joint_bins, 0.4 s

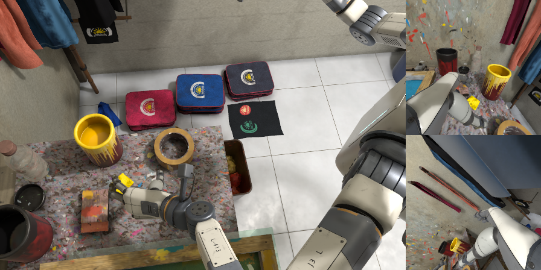R joints 34 29 -11 81 -83 57 -147, 555 -103 1048, -4 100 -9, 99 3 -12, 96, tips 15 -12 123, 21 106 124, 4 106 125, -13 107 122, -28 104 102. L joints -11 93 -33 116 -24 -36 174, 436 361 880, 59 -40 -70, -63 -77 -9, 89, tips 15 5 124, 24 -99 125, 6 -99 125, -10 -40 66, -21 -39 59. Torso joints 574. Camera 208 472 1658, 21 -35 -91, -79 -61 5

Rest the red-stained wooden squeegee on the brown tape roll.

128 128 128 128 128 128 128 255 128 128 128 128 128 128 128 128 128 128 128 128 128 128 128 144 126 117 110 126 148 129 236 128 128 128 128 128 128 128 128 128 128 128 128 128 128 128 128
